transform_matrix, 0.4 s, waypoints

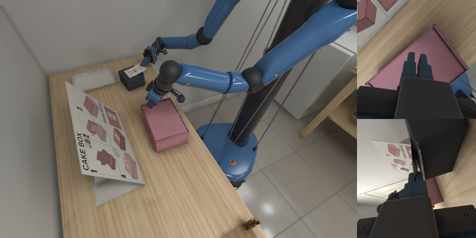R 475 -474 91, 85 51 -15, -17 -1 -98, 0. L 622 -93 173, 20 -37 -91, -88 -48 0, 8. Base. Camera 848 413 745, -38 -51 -77, -83 56 4
right matrix: 0.505 -0.174 0.845 0.475 -0.859 -0.007 0.512 -0.474 -0.083 -0.985 -0.153 0.091; gripper: 0.000
left matrix: 0.436 -0.877 0.201 0.622 -0.793 -0.481 -0.374 -0.093 0.424 0.003 -0.906 0.173; gripper: 0.008
base: 0.000 0.000 0.000

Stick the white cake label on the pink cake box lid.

right matrix: 0.497 -0.175 0.850 0.474 -0.864 -0.006 0.504 -0.468 -0.083 -0.985 -0.154 0.144
left matrix: 0.436 -0.877 0.202 0.621 -0.793 -0.481 -0.374 -0.093 0.425 0.003 -0.905 0.173; gripper: 0.009
